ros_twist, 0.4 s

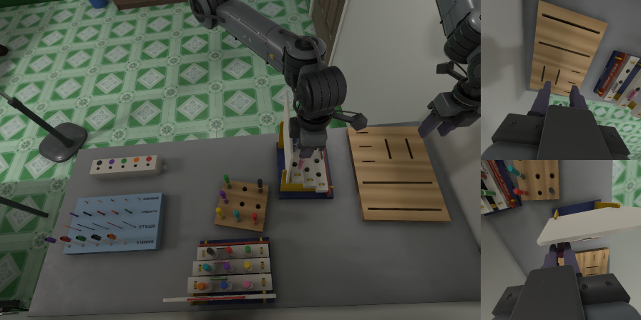R 307 -91 287, 0 0 -100, -100 6 0, 15. L 260 250 253, 0 0 -100, 0 -100 0, 39. Base. Camera 617 -210 838, -47 -7 -88, 3 99 -10

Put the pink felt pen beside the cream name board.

right_twist: {linear: {x: -0.062, y: -0.024, z: -0.058}, angular: {x: 0.00, y: 0.00, z: 0.00}}
right_gripper: {position: 0.000}
left_twist: {linear: {x: 0.000, y: 0.000, z: 0.000}, angular: {x: 0.00, y: 0.00, z: 0.00}}
left_gripper: {position: 0.039}
cmd_vel: {linear: {x: 0.000, y: 0.000}, angular: {z: 0.000}}
